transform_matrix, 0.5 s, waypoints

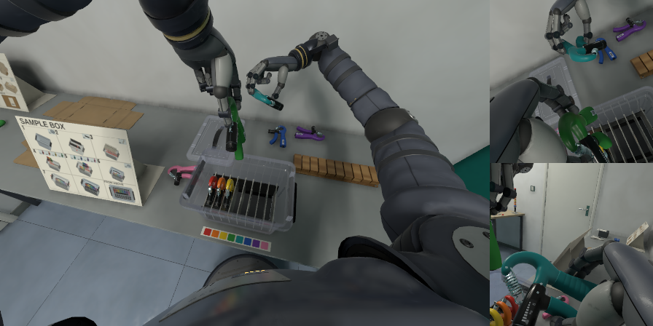R 556 -176 344, -43 53 -73, 28 85 45, 50, tips 16 13 124, 23 78 125, 7 79 125, -10 43 56, -22 42 51. L 385 -54 429, -24 -8 -97, -92 33 20, 52, tips 15 -11 124, 24 -77 126, 6 -79 126, -10 -43 56, -22 -42 51. Base. Camera 122 -18 621, 57 -14 -81, -24 -97 0
right matrix: -0.858 0.277 -0.433 0.556 0.007 0.849 0.529 -0.176 0.514 0.450 -0.730 0.344; gripper: 0.050; thumb: 0.016 0.013 0.124; index: 0.023 0.078 0.125; middle: 0.007 0.079 0.125; ring: -0.010 0.043 0.056; little: -0.022 0.042 0.051
left matrix: -0.305 -0.923 -0.236 0.385 -0.940 0.331 -0.082 -0.054 0.154 0.197 -0.968 0.429; gripper: 0.052; thumb: 0.015 -0.011 0.124; index: 0.024 -0.077 0.126; middle: 0.006 -0.079 0.126; ring: -0.010 -0.043 0.056; little: -0.022 -0.042 0.051
base: 0.000 0.000 0.000

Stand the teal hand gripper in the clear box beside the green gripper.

right matrix: -0.800 0.450 -0.397 0.535 0.121 0.768 0.629 -0.176 0.588 0.455 -0.669 0.328; gripper: 0.036; thumb: 0.017 0.033 0.121; index: 0.023 0.069 0.124; middle: 0.007 0.068 0.122; ring: -0.010 0.042 0.056
left matrix: -0.373 -0.893 -0.252 0.373 -0.922 0.386 -0.002 -0.055 0.099 0.231 -0.968 0.381; gripper: 0.037; thumb: 0.017 -0.032 0.121; index: 0.022 -0.066 0.123; middle: 0.007 -0.066 0.123; little: -0.021 -0.041 0.052
